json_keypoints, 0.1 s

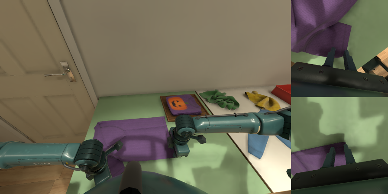R 323 -167 815, 1 1 -100, -100 0 -1, 26. L 258 138 815, 0 0 -100, -89 -45 0, 26. Base. Head -6 40. Camera 114 -8 1343, 76 -7 -65, -10 -100 0
{"right": {"points": [322.6, -167.9, 934.7, 346.5, -167.2, 814.8, 300.3, -167.1, 814.5]}, "left": {"points": [257.9, 137.0, 935.3, 237.8, 127.2, 815.2, 278.6, 147.9, 815.4]}, "base": [0.0, 0.0, 0.000], "head": [-0.098, 0.701]}

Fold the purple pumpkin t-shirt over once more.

{"right": {"points": [321.5, -167.9, 927.7, 345.5, -167.1, 807.9, 299.3, -167.1, 807.5]}, "left": {"points": [257.0, 137.0, 927.3, 237.7, 125.8, 807.2, 276.7, 149.5, 807.4]}, "head": [-0.098, 0.702]}
